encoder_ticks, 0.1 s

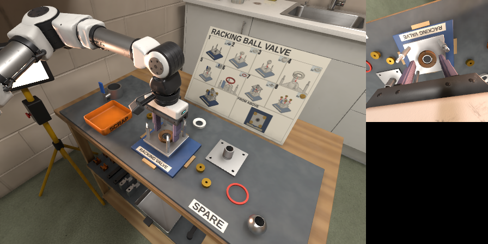R joints -24 103 85 116 76 89 95, 594 -252 88, 0 0 -100, 13 99 0, 59. Torso joints 509. Camera 263 -472 504, 65 33 -69, 49 -87 5
1777,3217,3019,3364,2915,3056,3134,59,509

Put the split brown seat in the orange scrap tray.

1778,3209,3033,3368,2929,3047,3130,59,509
